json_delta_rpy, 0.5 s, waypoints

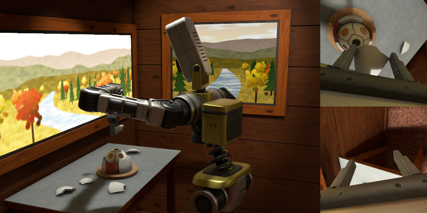R 521 -379 127, 57 1 -82, -73 -46 -51, 83. L 449 124 212, 23 -19 -95, 54 -79 29, 73. Base. Camera -762 1296 631, 61 -77 -18, -79 -62 -1

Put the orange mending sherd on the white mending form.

{"right": {"position": {"x": 0.0, "y": -0.2, "z": -0.1}}, "left": {"position": {"x": 0.9, "y": 77.8, "z": -14.1}, "rotation": {"roll": -2.3, "pitch": 16.2, "yaw": 23.9}, "grip": 0.57}}
